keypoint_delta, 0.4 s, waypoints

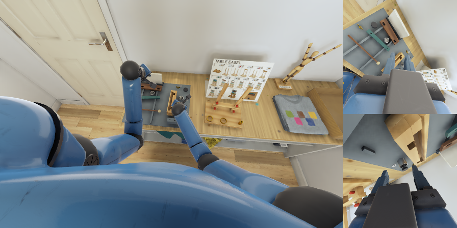R 64 764 509, 12 72 68, -85 -28 44, 66. L -144 517 528, 7 77 64, 75 -46 47, 27. Base. Camera 1593, 0 88 48, 100 0 0

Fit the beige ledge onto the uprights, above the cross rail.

R452500494514451548493486509 L500500500 B500500500
